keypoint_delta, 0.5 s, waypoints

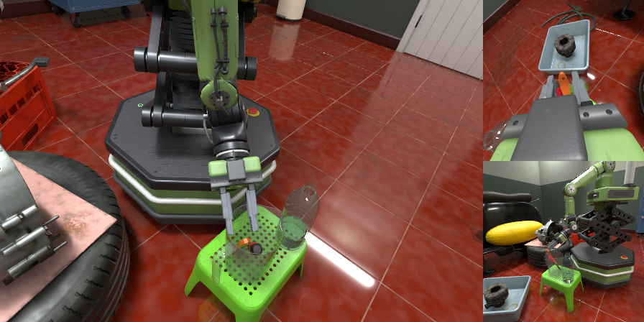R 55 438 306, 20 53 -82, -98 13 -15, 33. Camera 798, 8 67 74, 99 -12 0

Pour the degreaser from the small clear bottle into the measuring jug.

R506460516556525551511518503
